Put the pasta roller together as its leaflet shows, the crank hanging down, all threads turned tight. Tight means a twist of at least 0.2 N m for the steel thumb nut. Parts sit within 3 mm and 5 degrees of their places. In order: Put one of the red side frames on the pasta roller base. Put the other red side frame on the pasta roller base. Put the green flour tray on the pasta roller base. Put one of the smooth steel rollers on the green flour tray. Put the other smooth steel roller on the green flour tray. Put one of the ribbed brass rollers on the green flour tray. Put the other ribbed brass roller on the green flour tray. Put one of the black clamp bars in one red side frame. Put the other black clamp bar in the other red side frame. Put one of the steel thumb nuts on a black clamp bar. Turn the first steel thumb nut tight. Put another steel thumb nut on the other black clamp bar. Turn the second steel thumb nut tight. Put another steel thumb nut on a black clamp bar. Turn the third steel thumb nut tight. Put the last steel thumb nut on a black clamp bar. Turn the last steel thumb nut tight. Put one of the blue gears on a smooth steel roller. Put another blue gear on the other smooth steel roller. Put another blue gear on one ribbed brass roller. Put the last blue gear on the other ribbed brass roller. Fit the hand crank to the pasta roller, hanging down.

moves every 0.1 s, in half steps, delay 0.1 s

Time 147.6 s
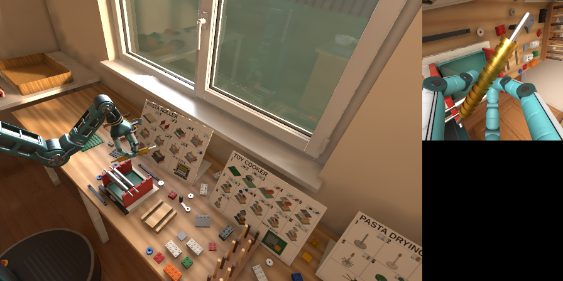C541 R433685427533581452499450414012t500468652i505503651m495503648e368665408

R507520450490562525500
R502518455490562526500
R497516458488560528500
R492512463488558528500
R492512472486554528500
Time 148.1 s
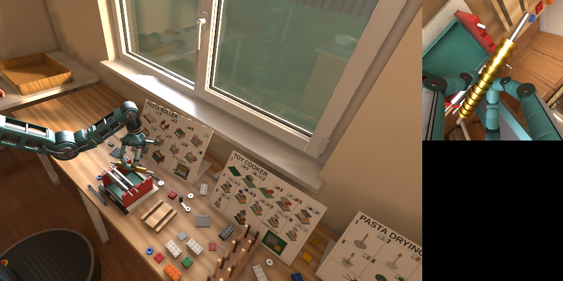C541 R431690414479576439467436431012t500468652i505503651m495503648e381654408

R505518489489544520500
R518524504494534509500t500532485i469483472
R516524510497524503500
R510518508500514502500
R505508505
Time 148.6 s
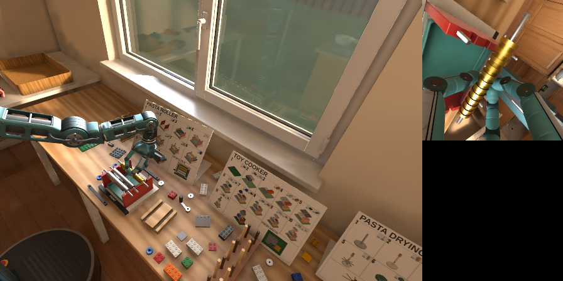C541 R433695414454569444456428447012t500468652i505503651m495503648e392637409

hold
R500500502500500498500
hold
hold
R488498508500498500500
